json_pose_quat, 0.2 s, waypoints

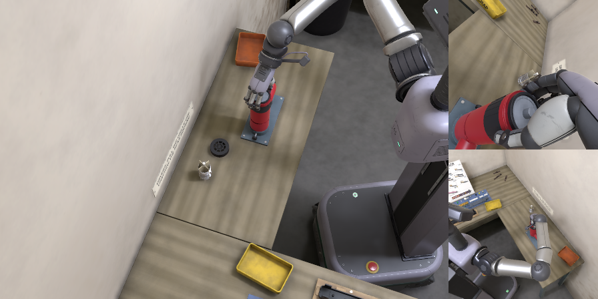R 463 -179 170, -1 0 -100, 65 76 -1, 50, tips 14 8 105, 18 70 105, 3 71 105, -11 66 102. Camera 627 664 1480, -3 -47 -88, -99 11 -3
{"arm": {"position": [0.463, -0.179, 0.170], "rotation": [0.004, -0.347, -0.938, 0.003], "gripper": 0.050, "thumb": [0.014, 0.008, 0.105], "index": [0.018, 0.070, 0.105], "middle": [0.003, 0.071, 0.105], "ring": [-0.011, 0.066, 0.102]}}

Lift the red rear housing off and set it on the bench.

{"arm": {"position": [0.461, -0.181, 0.172], "rotation": [0.000, -0.077, -0.997, 0.002], "gripper": 0.036, "thumb": [0.013, 0.028, 0.102], "index": [0.018, 0.058, 0.104], "middle": [0.003, 0.063, 0.104], "ring": [-0.010, 0.063, 0.102]}}
